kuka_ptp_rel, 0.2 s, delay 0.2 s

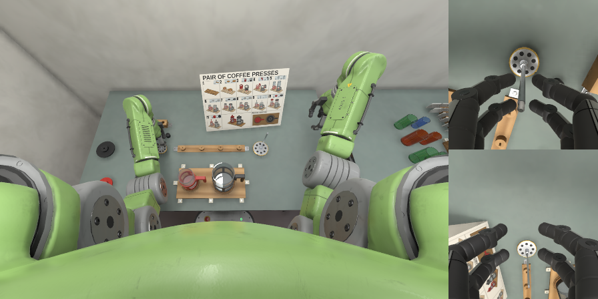R joints 24 -11 86 35 125 142 -79, 483 -374 261, 0 0 -100, -100 0 0, 37, tips 18 -27 146, 18 27 146, -18 27 146, -18 -27 146. L joints 16 -2 34 69 135 126 -45, 479 314 92, -2 1 -100, 97 26 -2, 19, tips 18 18 146, 18 -17 147, -18 -16 146, -18 16 146. Torso joints 832. Base. Head 0 66. Camera 93 0 856, 40 0 -91, 0 -100 0

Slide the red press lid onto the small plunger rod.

R: GRIP(37.0)
L: PTP_REL {A1 -0.02, A2 -0.30, A3 0.76, A4 0.18, A5 -0.64, A6 1.02, A7 -0.62}
L: GRIP(22.1)
